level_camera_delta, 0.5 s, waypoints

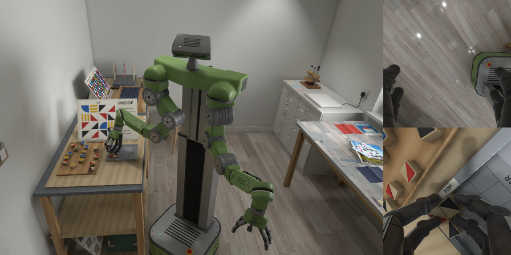R -472 1040 1434, -26 91 -33, 57 41 71, 18, tips 19 -17 146, 18 17 146, -18 17 146, -18 -17 146. L 306 953 745, 0 100 0, -84 0 54, 126, tips 18 74 147, 18 -74 147, -18 -74 147, -18 74 147. Base. Camera 1094, 3 50 86, 100 -5 0

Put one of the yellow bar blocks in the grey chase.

R449479468505521486504t499498500i500502500m500502500r500498500 L500500500 B500500500
